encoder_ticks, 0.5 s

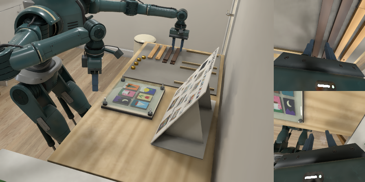R joints 86 82 -70 128 -80 102 -152, 326 -333 974, 1 2 -100, 31 -95 -2, 40. L joints 78 47 -76 47 81 -89 -96, 570 469 847, 0 0 -100, -100 9 0, 38. Torso joints 331. Base. Camera 637 -1221 1504, -15 85 -51, 97 21 7
3031,2986,1253,3501,1143,3211,322,40,2940,2586,1181,2584,2966,1040,955,38,331,0,0,2048

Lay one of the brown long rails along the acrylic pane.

3032,2987,1253,3501,1144,3212,322,40,2916,2577,1185,2572,2963,1069,958,38,331,0,0,2048
